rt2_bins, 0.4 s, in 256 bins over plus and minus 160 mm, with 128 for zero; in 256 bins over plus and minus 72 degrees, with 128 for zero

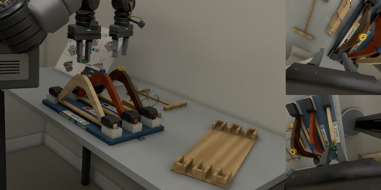R 337 71 1058, 0 0 -100, -96 -28 0, 22. L 541 220 1043, 0 0 -100, -84 -54 0, 58. Base. Camera -73 -1178 1359, 45 84 -30, 89 -44 9

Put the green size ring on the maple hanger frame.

0 127 128 118 128 128 128 255 128 128 128 128 128 128 121 128 128 128
